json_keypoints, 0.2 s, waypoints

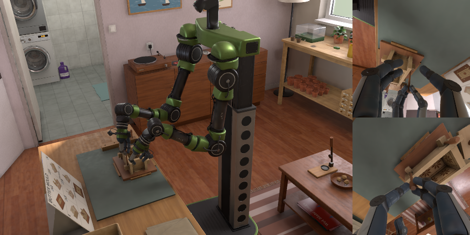R 565 32 1004, -4 -5 -100, -51 -86 6, 3, tips 0 -11 144, 12 12 146, -12 7 146. L 519 137 1002, 13 -37 -92, 93 38 -3, 33, tips 0 26 146, 12 -25 146, -12 -25 147. Base. Camera 746 1570 1996, -26 -84 -47, -94 32 -5
{"right": {"points": [569.6, 37.9, 1123.4, 571.1, 41.3, 1002.9, 559.4, 21.8, 1004.4], "thumb": [0.0, -10.6, 144.5], "index": [11.5, 11.7, 146.0], "middle": [-11.5, 7.0, 145.8]}, "left": {"points": [503.7, 181.9, 1112.5, 543.6, 147.0, 1001.6, 494.2, 126.8, 1003.0], "thumb": [0.0, 25.9, 145.5], "index": [11.5, -24.6, 146.2], "middle": [-11.5, -24.5, 146.6]}, "base": [0.0, 0.0, 0.000]}

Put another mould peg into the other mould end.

{"right": {"points": [570.3, 37.5, 1117.9, 571.0, 39.6, 997.5, 560.7, 22.5, 998.8], "thumb": [0.0, -5.2, 141.6], "index": [11.5, 5.4, 143.5], "middle": [-11.5, 3.0, 144.2]}, "left": {"points": [503.9, 181.7, 1112.5, 543.8, 146.9, 1001.5, 494.4, 126.8, 1002.9], "thumb": [0.0, 25.5, 145.6], "index": [11.5, -24.7, 146.1], "middle": [-11.5, -24.6, 146.6]}, "base": [0.1, 0.0, 0.000]}
